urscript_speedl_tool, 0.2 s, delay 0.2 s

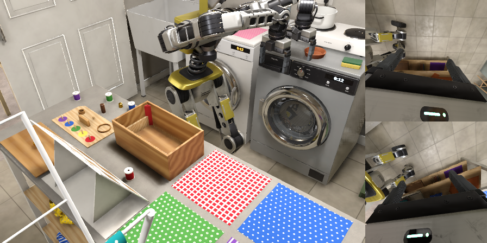R 350 630 1228, 0 100 0, 59 0 -81, 110. L 480 629 1323, 0 100 -1, 59 0 -80, 110. Base. Camera 852, -3 59 80, 100 5 0

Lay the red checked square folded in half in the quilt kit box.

speedl(in_tool([0.000, 0.000, 0.000, 0.00, 0.00, 0.00]), a=5) # right
rq_move(0) # right
speedl(in_tool([0.000, 0.000, 0.000, 0.00, 0.00, 0.00]), a=5) # left
rq_move(0) # left
set_base([0.306, 0.000, -0.01])
